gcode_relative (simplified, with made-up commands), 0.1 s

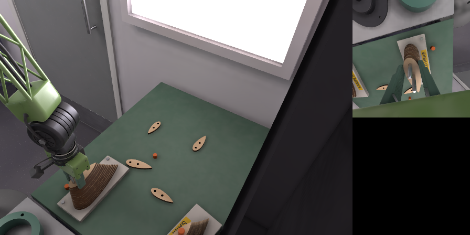R 601 -176 122, 0 0 -100, -78 62 0, 34. Camera 816 -636 827, 11 71 -70, 99 -11 4

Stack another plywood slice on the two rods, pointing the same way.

G91 G1 X0.2 Y0.4 Z-0.3 A0.0 B0.0 C0.0 S30.9
